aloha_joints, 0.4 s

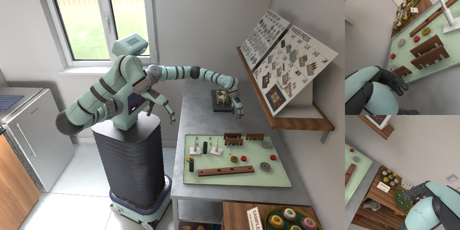R joints 113 92 -58 100 137 -118 77, 456 -327 436, 0 0 -100, 100 0 0, 81, tips 13 -10 103, 18 89 104, 3 90 105. L joints 66 63 -49 77 108 -68 3, 623 287 98, 0 1 -100, -79 62 0, 36, tips 13 -15 104, 20 -63 105, 5 -64 105. Torso joints 232. Base. Camera 790 -856 874, -39 72 -57, 89 45 -4
[1.156, 1.103, -0.861, 1.345, 1.881, -1.179, 0.057, 0.45, 0.013, -0.015, 0.104, 0.020, -0.063, 0.105, 0.005, -0.064, 0.105, 1.974, 1.604, -1.008, 1.744, 2.386, -2.061, 1.341, 1.00, 0.013, -0.010, 0.103, 0.018, 0.089, 0.104, 0.003, 0.090, 0.105, 0.232, 0.000, 0.000, 0.000]

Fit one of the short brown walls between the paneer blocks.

[1.218, 0.920, -0.846, 1.205, 1.998, -1.296, -0.196, 0.45, 0.013, -0.015, 0.105, 0.020, -0.063, 0.105, 0.005, -0.064, 0.105, 1.975, 1.605, -1.008, 1.745, 2.387, -2.061, 1.341, 1.00, 0.013, -0.010, 0.103, 0.018, 0.089, 0.104, 0.003, 0.090, 0.105, 0.232, 0.000, 0.000, 0.000]
